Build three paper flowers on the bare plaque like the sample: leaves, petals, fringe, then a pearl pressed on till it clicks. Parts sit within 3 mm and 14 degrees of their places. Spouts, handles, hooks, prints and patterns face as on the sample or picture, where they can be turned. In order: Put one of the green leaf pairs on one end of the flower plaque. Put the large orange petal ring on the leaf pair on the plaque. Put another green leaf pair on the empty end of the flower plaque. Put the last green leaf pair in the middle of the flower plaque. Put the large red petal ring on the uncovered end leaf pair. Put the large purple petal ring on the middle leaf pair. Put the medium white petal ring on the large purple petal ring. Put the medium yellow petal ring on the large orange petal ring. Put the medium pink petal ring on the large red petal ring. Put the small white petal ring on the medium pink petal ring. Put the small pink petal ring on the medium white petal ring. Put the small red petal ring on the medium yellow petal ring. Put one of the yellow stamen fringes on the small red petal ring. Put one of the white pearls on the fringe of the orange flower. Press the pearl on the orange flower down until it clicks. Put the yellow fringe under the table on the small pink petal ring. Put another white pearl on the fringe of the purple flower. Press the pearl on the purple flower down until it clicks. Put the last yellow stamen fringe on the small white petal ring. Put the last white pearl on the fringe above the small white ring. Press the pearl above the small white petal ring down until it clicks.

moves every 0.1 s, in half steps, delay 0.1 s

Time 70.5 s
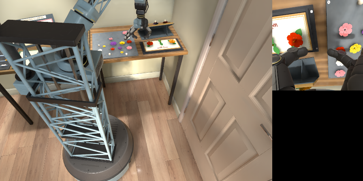C549 R509702572501600501400501499052t500461661i530624657m500537663r470622659e490545499

R377500506500528502500
R375500506498526500500
R374500508498526500500
R379504506500528502500
R382510507500526502500
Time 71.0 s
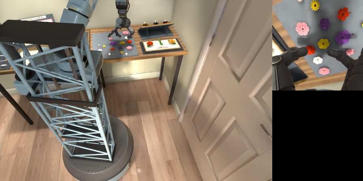C549 R471702574501600500404501528052t500461661i530624657m500537663r470622659e468538508

R401522505500522502500
R427538504500516500500
R458542501500508500500
R482534502
R494520501
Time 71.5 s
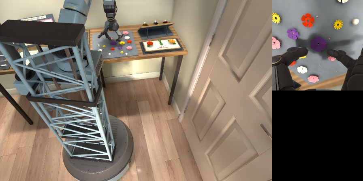C549 R451710575501600500410501543052t500461661i530624657m500537663r470622659e452540518

hold
hold
hold
hold
R500510498
R498520498
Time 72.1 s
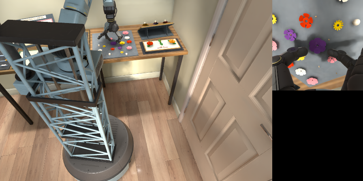C549 R451712575500600500409500542052t500461661i530624657m500537663r470622659e452542519

R498526498
R500524498
R500516500
R500508500
hold
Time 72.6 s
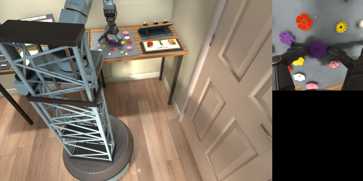C549 R451718575500600500409500542052t500461661i530624657m500537663r470622659e452545523

hold
hold
Rt500504497m500497497r500503498
Rt500506497m500495497
R500500498t500505497
Rm500497499
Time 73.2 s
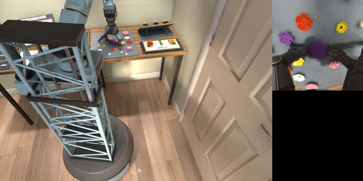C549 R451718575500600500409500542045t500465659i530624657m500533661r470624658e452546523

hold
Rt500496502i500499501m500498499r500499501
Ri500497502m500498499r500497503
Rt500500499m500495499r500496504
Ri500497502m500498499r500496504
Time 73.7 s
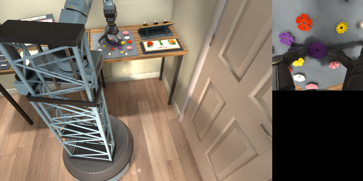C549 R451718575500600500409500542044t500464659i530623658m500531660r470624658e452545523

R500492500i500497502m500499500r500498502
R502482500i500497502m500497500
R504464500t500501500i500498502m500499500
R510448501500498500500m500501500r500501499
R544438503500490502500i500501500
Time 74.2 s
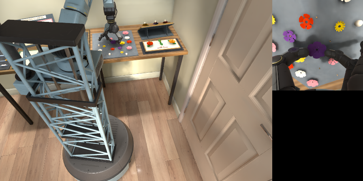C549 R451714575500600500409500542039t500465657i530619661m500528660r470621661e452543520

R582438505500482502500
R612460505500474502500i500501499r500502498
R624484506500470502500i500501499
R630500509500468504500r500503497
R634502509500466504500
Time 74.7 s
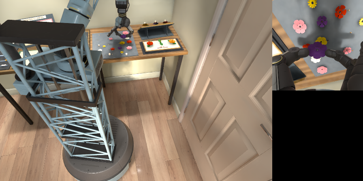C549 R477702576499600500402499521041t500466658i530620661m500530660r470619662e470539508

R634502507502466502500i500501499r500504496
R634500507502466502500
R634500507500466502500i500501499
R636502509500466500500
R632502509502466500500
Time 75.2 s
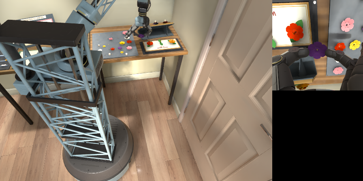C549 R514702579495600499401495488041t500466658i530621660m500530660r470617663e496551499

R626500508500468502500r500506495
R612500507500472502500
R592502506500478500500
R562500505502488498500
R536500502500496498500
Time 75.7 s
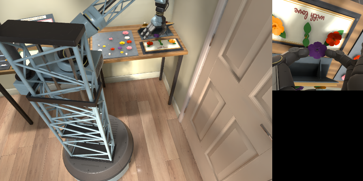C549 R542702580493600497407493464041t500466658i530621659m500530660r470622660e512567494

R516500502
R504500502500500498500
hold
hold
hold
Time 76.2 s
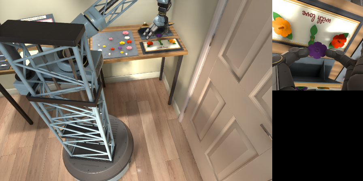C549 R547702581494600497408494462041t500466658i530621659m500530660r470623659e513569494

hold
R509502495
R515506492
R521512488
R521514488
R517516492
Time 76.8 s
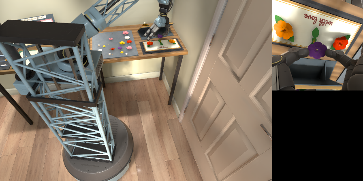C549 R550703579494600497407494463041t500466658i530621659m500530660r470623659e514571493

R511516495
R504514498
R500510498
R500510498
R500512500
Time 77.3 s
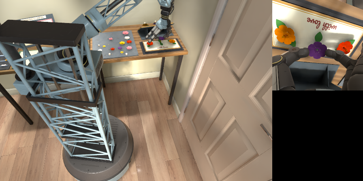C549 R552707578494600497408494463041t500466658i530621659m500530660r470623659e516574493

R500516500
R498520500
R498520500
R500520500
R500514500
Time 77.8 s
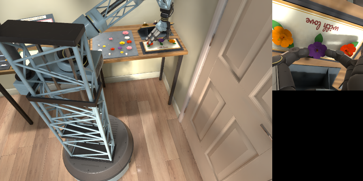C549 R552712578494600497407494463041t500466658i530621659m500530660r470623659e517576494

R500508500
hold
hold
hold
R500500500i500501500
Rt500498502i500502499m500503502r500501499
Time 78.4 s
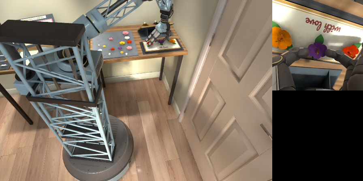C549 R552714578494600497408494463041t500466658i530621659m500530660r470623659e517578494

R498502500t500496503i500502498m500505503r500502498
Rt500496503i500502498m500506503
Ri500502498r500503497
Ri500505496
R500490500
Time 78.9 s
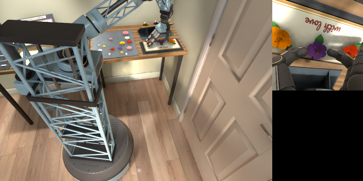C549 R552714578494600497408494463050t500462661i530622660m500536663r470622659e517578494

R500474500i500502498r500504496
R483456504500504500500
R454444513502510500500
R419448523502520498500
R386470531500532498500
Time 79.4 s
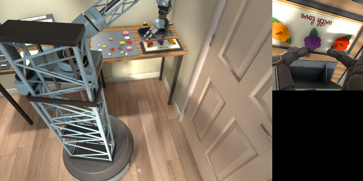C549 R548706579494600498406494466051t500462661i530624657m500536663r470622659e514571493

R371490536498540498500
R367500537498542498500
R367500535500542498500
R367498535500540498500
R369500535500540498500
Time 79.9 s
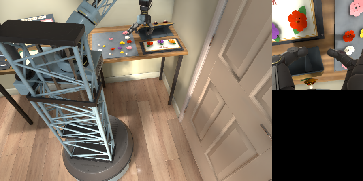C549 R511702589497600500400497505051t500462661i530624657m500536663r470622659e495556505

R369506535498540498500
R386518531498536498500
R413538524500528498500
R446544516500518500500
R475538507
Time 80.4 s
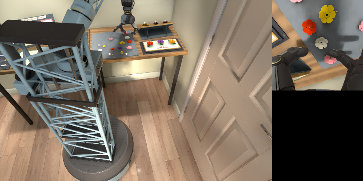C549 R481708597500600500407500537051t500462661i530625657m500536663r470622659e473553519

R494522501
R500510498
hold
hold
hold
R500510498t500503497m500497497r500503498
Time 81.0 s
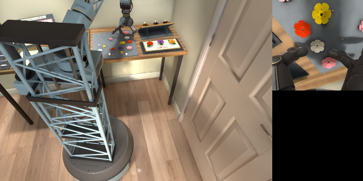C549 R479712598500600500407500538051t500462661i530625657m500536663r470622659e471556522

R498520498t500501499i500499501m500498500r500502498
R498524500t500501499i500496503m500499500r500500499
R500520500t500501499i500500499m500498499r500501499
R500514500t500500501i500499500m500499499r500500501
R500510500i500499501r500498502
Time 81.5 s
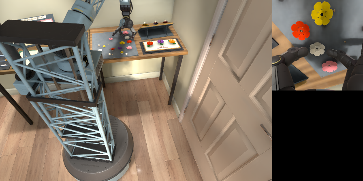C549 R479717598500600500407500538047t500463659i530622659m500534662r470623658e472559524

Rt500500501i500499502m500500499r500495504
Rt500502498i500502499m500499499r500501499
Rt500500499i500501500m500500499r500504496
Rt500500498i500502498m500500499r500507493
Rt500499500i500501499m500498499r500505496
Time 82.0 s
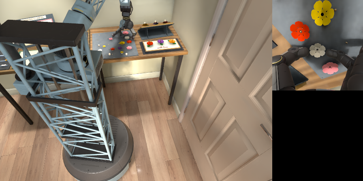C549 R479718598500600500407500538045t500464659i530624658m500533660r470619662e472560524

Rt500500499m500498500r500505495
Rt500504500m500495501
R500500500500498498500
Rm500496500
R498500500500500500500t500504500
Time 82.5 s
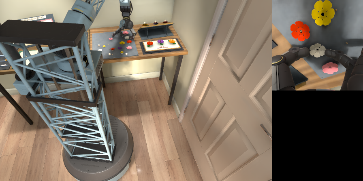C549 R479718598500600500407500537038t500467658i530624657m500529661r470619662e472560525

Rt500501499i500499501m500498499r500505496
Rt500501499i500497502r500504497
Rt500502500i500500499m500499500r500505495
R500498500t500501500i500499500m500499500r500503497
R500492500i500499501m500499500r500499500
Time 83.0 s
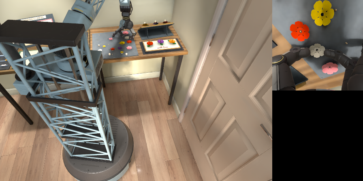C549 R479718598500600500407500537034t500469658i530622658m500527660r470623659e472560525

R500484500m500498500r500497503
R500472498t500501500i500498502r500496504
R506458497i500497503r500496503
R532442487500498500500i500497503r500499501
R561436473500494502500t500501500
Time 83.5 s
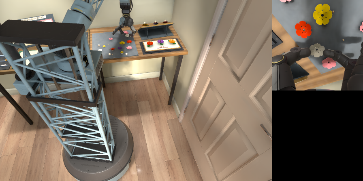C549 R480711597500600500407500537032t500470658i530620661m500525660r470619662e471556522

R595452460500492502500i500499501m500501500r500500499
R618476457500490502500i500502498r500501499
R623494460500488502500r500501499
R625500464500486502500r500501499
R622500472500486502500i500501499
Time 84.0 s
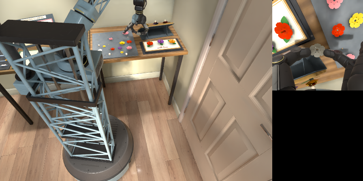C549 R508702587499600500404499528032t500470658i530620661m500526660r470621660e486551508

R621500478500488500500
R616502485500488500500r500501499
R608502490500488502500
R591502496502490500500
R570504500502494500500i500501499r500501499
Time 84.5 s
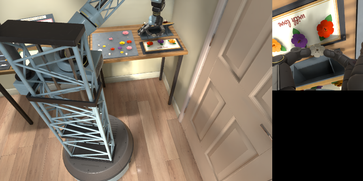C549 R540702582496600500401496516032t500470658i530621660m500526660r470621660e503561499

R544506501
R528508503
R512506501500500498500
hold
hold
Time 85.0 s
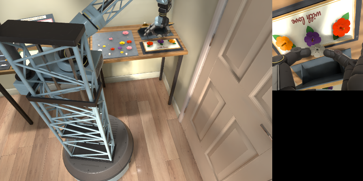C549 R549704583496600501401496514032t500470658i530622659m500526660r470621659e509568498

hold
R507502489
R514506479
R517510478
R512512483
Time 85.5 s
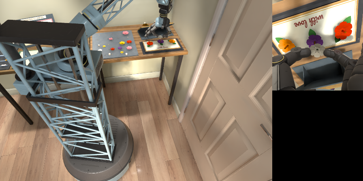C549 R551705580497600501401497514032t500470658i530622659m500526660r470622659e509567497

R507512491
R502510496
R500510500
R500514500
R500520498
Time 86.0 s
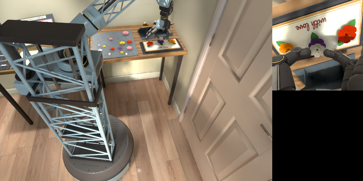C549 R552708578497600501401497514032t500470658i530622659m500526660r470622659e511569496

R498524498
R498518500
R500512502
Rm500498500
R500502500m500501500
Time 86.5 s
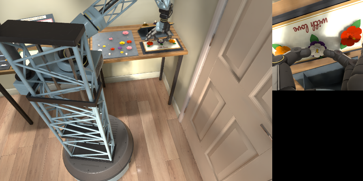C549 R552713578497600501401497514032t500470658i530622659m500526660r470622659e512572497

hold
Rm500501500
hold
Rt500499500i500501499m500501500r500501499
Rt500497500i500502498m500504500r500502498
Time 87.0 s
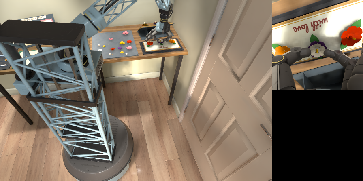C549 R552713578497600501401497514032t500470658i530622659m500526660r470622659e512572497

R500500500t500495500i500503498m500506500r500503498
hold
hold
hold
hold
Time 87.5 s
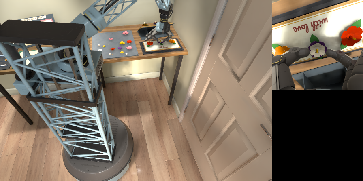C549 R552713578497600501401497514042t500466658i530625657m500532660r470625657e512572497

R500498500
R500486500
R494470497500502500500
R471454487500512500500
R444450476500524500500
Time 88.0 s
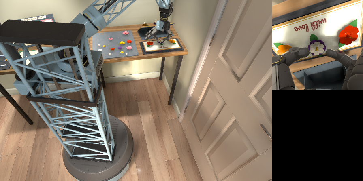C549 R551708578497600501401497516043t500466658i530625657m500532660r470625657e511570497

R415462466500546500500
R395482464500566500500
R383496471498576502500
R378498478498578502500
R379498488498576502500
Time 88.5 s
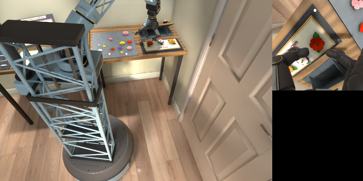C549 R525702569498600502424497565043t500466658i530625657m500532660r470625657e495549497

R382498497500574500500
R386500507500570500500
R392500514498566502500
R395502518498564502500
R398506527500560502500
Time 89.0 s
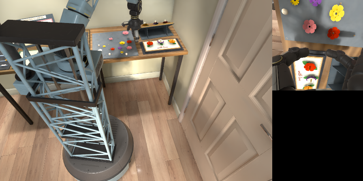C549 R494702570500600503482498598043t500466658i530625657m500532660r470625657e469538508

R398510531500558500500
R412524528500550500500
R431540524500538500500
R460544516500522502500
R483534508500508502500
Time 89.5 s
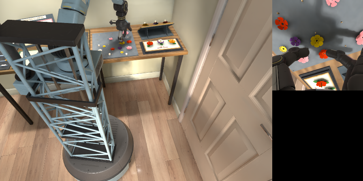C549 R471709577501600502527498596043t500466658i530625657m500532660r470625657e448540520

R496518502
hold
hold
hold
R500510498
R498520496
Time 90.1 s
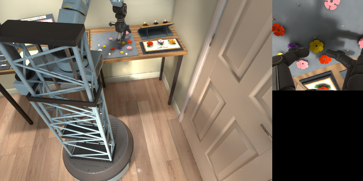C549 R470712578500600502529498596043t500466658i530625657m500532660r470625657e447543523

R498524496
R500522496500498498500
R500516498
R500510500500500500500
hold
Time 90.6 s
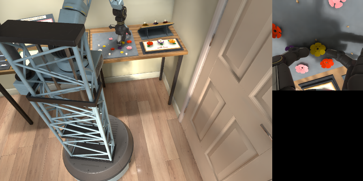C549 R470718577501600502528498596043t500466658i530625657m500532660r470625657e448547525

hold
hold
Rt500506500m500496500
Rm500495500
Rt500505500m500495500
Rt500501500i500499501m500499500r500499501
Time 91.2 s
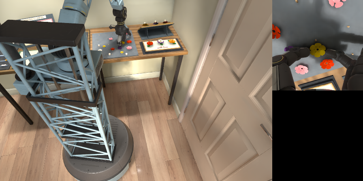C549 R470718577501600502528498596039t500468658i530625657m500531660r470625657e448547525

Ri500498502r500498502
Rt500501500i500497503r500497502
Rm500499499r500497502
Ri500498502r500498501
Ri500502498m500499500r500503497
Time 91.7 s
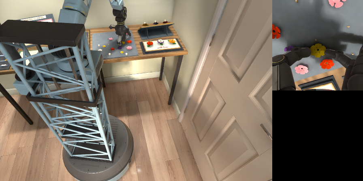C549 R470718577501600502528498596034t500471658i530623659m500528660r470622660e448547525

Ri500501499m500499500r500501499
Ri500500499r500499501
Ri500499500
Rm500499500r500497503
R500496500r500497503
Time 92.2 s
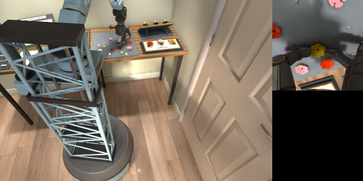C549 R470718577501600502528498596033t500471658i530618662m500528660r470621660e448547525

R500490500
R500476498i500505496m500499500
R502460498
R523444489500492500500
R559434473500476500500
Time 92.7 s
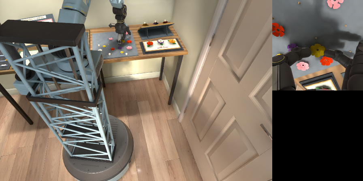C549 R470715577501600502528498596032t500471658i530617664m500527660r470618662e447543523

R589446460500462500500m500499500
R601472461500454500500
R603492465498450500500
R606496472498446500500
R610498474500444500500
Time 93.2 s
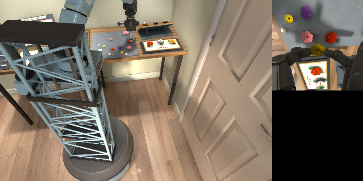C549 R492702568500600503493498600032t500471658i530620662m500526660r470618663e464537509

R615500481500440500500
R618502489500436500500r500500499
R621500498500434500500i500502498r500501499
R624500508500432500500e588550466
R625502518502430500500r500502498e584560473
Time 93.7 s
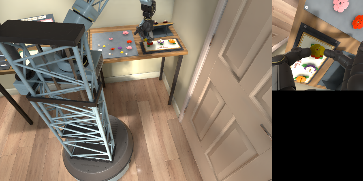C549 R523702564498600502439498579031t500471658i530620662m500526660r470618662e490544497

R623502530502430500500i500503497r500502499e579570479
R620500540500430498500i500504496e574582486
R615500549500432498500r500501499e564590499
R603502552502438498500r500501499
R585504552502450498500i500506495
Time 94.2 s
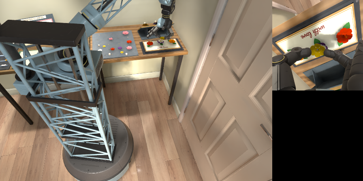C549 R557702573496600500403496524031t500471658i530617664m500526660r470621660e511565492

R563506543500466498500
R539508531500484498500
R518508518
R505504507r500503497
hold
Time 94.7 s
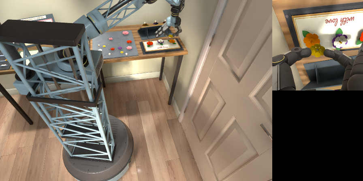C549 R572703582496600499400496497031t500471658i530622660m500526660r470620661e517583497

R498500502500498498500
hold
hold
hold
R511502491
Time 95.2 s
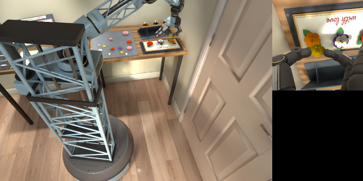C549 R573704583497600500400497496031t500471658i530622660m500526660r470618663e517583497

R522506486500502500500
R522510484
R515514488500502500500
R509512493
R504510498
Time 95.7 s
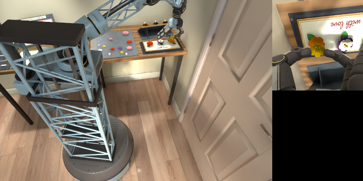C549 R577706580497600500400497498031t500471658i530622660m500526660r470618663e519585496

R500510500
R498512500
R498518500
R500524500
R500520498
